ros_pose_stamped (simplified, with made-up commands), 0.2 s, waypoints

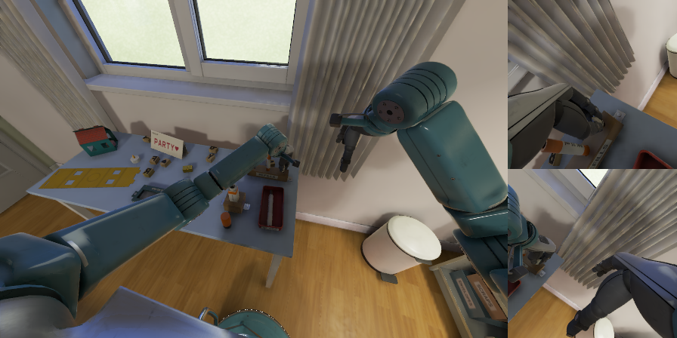R 565 -107 247, 0 0 -100, 100 0 0, 96, tips 15 -12 123, 21 106 124, 4 106 125. L 645 45 64, 0 0 -100, -97 25 0, 3, tips 15 -37 124, 24 -55 127, 6 -54 125. Base. Camera 167 23 548, 66 20 -73, 29 -96 0
right_pose: {position: {x: 0.5653, y: -0.1074, z: 0.2468}, orientation: {x: -0.707, y: -0.707, z: 0.000, w: 0.000}}
right_gripper: {position: 0.0960}
right_thumb: {thumb_x: 0.0150, thumb_y: -0.0120, thumb_z: 0.1231}
right_index: {index_x: 0.0212, index_y: 0.1056, index_z: 0.1243}
right_middle: {middle_x: 0.0040, middle_y: 0.1063, middle_z: 0.1253}
left_pose: {position: {x: 0.6452, y: 0.0448, z: 0.0639}, orientation: {x: 0.612, y: -0.791, z: -0.002, w: 0.001}}
left_gripper: {position: 0.0025}
left_thumb: {thumb_x: 0.0146, thumb_y: -0.0372, thumb_z: 0.1244}
left_index: {index_x: 0.0244, index_y: -0.0553, index_z: 0.1265}
left_middle: {middle_x: 0.0064, middle_y: -0.0542, middle_z: 0.1252}
base: {forward: 0.0000, left: 0.0000, turn_left: 0.000}

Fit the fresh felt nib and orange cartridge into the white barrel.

right_pose: {position: {x: 0.5652, y: -0.1072, z: 0.2463}, orientation: {x: -0.707, y: -0.707, z: 0.000, w: 0.000}}
left_pose: {position: {x: 0.6452, y: 0.0448, z: 0.1439}, orientation: {x: 0.609, y: -0.793, z: -0.001, w: 0.000}}
left_gripper: {position: 0.0009}
left_thumb: {thumb_x: 0.0156, thumb_y: -0.0477, thumb_z: 0.1217}
left_index: {index_x: 0.0225, index_y: -0.0475, index_z: 0.1238}
left_middle: {middle_x: 0.0062, middle_y: -0.0512, middle_z: 0.1236}
base: {forward: -0.0002, left: 0.0003, turn_left: 0.000}
